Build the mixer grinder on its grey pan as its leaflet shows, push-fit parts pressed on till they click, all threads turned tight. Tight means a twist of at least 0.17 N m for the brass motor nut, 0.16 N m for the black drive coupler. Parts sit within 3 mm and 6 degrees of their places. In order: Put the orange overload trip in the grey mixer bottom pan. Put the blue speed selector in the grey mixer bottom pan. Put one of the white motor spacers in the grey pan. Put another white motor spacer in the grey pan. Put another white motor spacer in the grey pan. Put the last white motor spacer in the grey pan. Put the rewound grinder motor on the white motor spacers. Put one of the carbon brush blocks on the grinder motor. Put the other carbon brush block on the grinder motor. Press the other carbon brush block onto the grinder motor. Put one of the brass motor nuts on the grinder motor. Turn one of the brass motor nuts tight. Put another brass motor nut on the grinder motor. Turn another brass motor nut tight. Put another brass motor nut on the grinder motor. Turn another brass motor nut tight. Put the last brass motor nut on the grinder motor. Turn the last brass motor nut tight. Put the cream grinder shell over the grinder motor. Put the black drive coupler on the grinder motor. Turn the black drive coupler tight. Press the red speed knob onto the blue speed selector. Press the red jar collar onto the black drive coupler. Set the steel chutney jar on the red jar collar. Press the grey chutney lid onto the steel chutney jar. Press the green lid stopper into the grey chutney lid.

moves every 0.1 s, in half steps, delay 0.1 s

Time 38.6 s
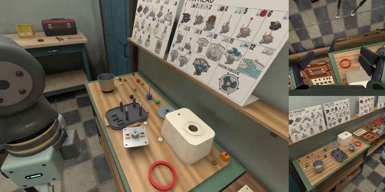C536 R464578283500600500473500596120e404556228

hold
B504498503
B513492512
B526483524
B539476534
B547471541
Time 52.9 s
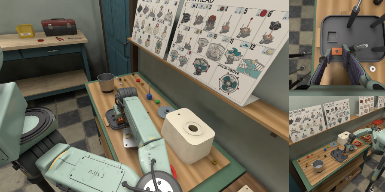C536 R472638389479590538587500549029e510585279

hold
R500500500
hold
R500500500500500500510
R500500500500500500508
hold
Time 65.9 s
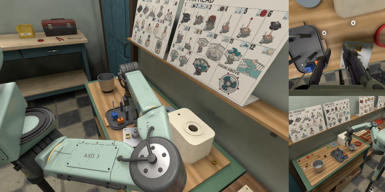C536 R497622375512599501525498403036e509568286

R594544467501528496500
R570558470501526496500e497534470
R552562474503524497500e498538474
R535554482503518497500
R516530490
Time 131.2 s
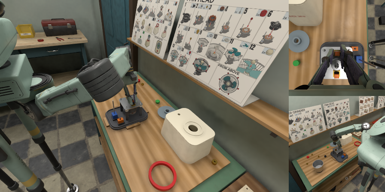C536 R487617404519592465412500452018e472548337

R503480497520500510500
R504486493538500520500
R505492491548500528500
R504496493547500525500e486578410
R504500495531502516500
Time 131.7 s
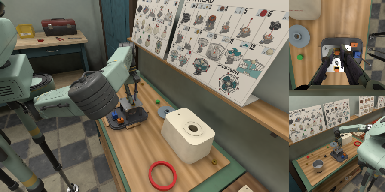C536 R487613404507599487413500451018e469555323

R501504498
R500504500
hold
hold
hold
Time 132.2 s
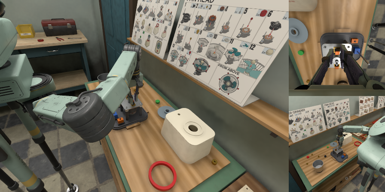C536 R488613403500600500412500452018e468563315

R500500500500500500482
hold
hold
hold
hold
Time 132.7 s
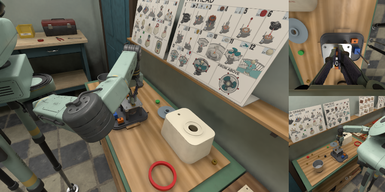C536 R488613403500600500412500452000e468563315

hold
hold
R500504500
R500508500
R500508500
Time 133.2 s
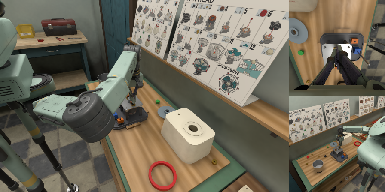C536 R488614403500600500412500452000e468563315

hold
R500506500
hold
hold
R502510501
R502516501
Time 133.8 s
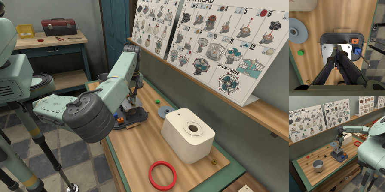C536 R487614403500600500412500452000e468563315

R500524500
R498530499
R499530497
hold
R499522497
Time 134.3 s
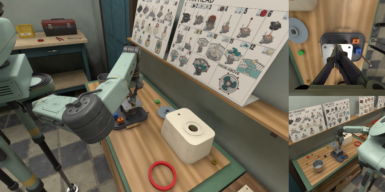C536 R488615403501600501412501452000e468564315

R499516497
R498510499
R496506499
hold
hold
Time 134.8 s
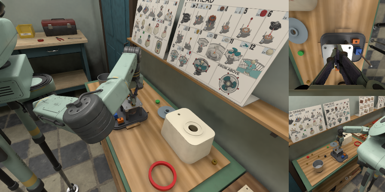C536 R488615403501600500412501452000e468563315

hold
R498494499499498502532
R497482501499494502500
R495468517499476502500
R493460536497452501500
R492464558497430501500e540504561
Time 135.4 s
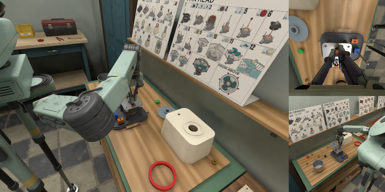C536 R487612404500600500416500446012e469562316

R493478575499420502500e548514576
R497500591500412500500e552524588
R498518602502406501500
R500534607502404501500
R500544607502404501500e532520600
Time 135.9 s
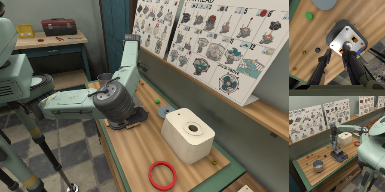C536 R486608425499600499474498404032e481566337

R500552607503404499500e522514597
R500556609503404499500e519526600
R501560609504404499500
R503560606504406499500
R502560601503408499500
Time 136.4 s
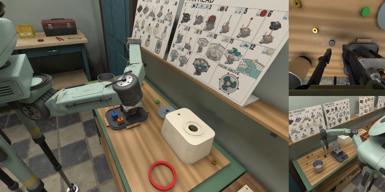C536 R485621453499600499557499418032e487573364

R500556594503414499500
R500548580503428499500
R501542563503440499500
R503530537503466497500
R502518513
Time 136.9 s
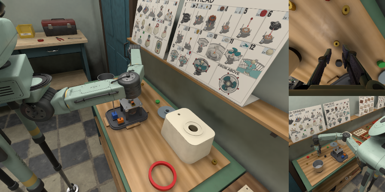C536 R485635475499600498597500476032e485582386

R502506501503500499500
hold
hold
hold
R503514499
